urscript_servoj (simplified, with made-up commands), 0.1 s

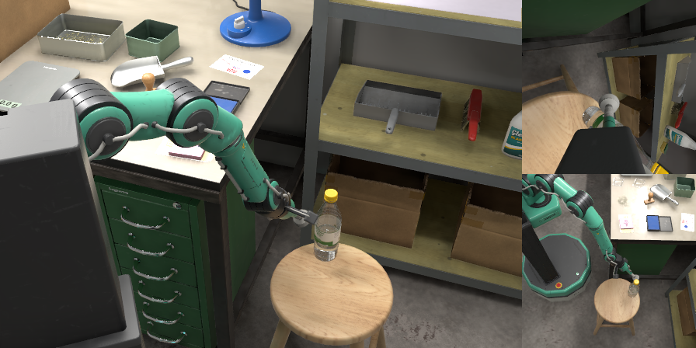R joints 69 61 36 60 -37 -18 -75, 328 -556 535, 39 -50 -77, 57 -52 63, 40. Torso joints 555. Camera -623 -161 1571, 72 -22 -66, -29 -96 0
servoj([1.2016, 1.0586, 0.6251, 1.0423, -0.6413, -0.3093, -1.3135])
rq_move(0)
set_torso([0.555])

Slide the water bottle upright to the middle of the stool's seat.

servoj([1.2155, 1.1671, 0.5802, 0.9778, -0.7409, -0.3263, -1.3209])
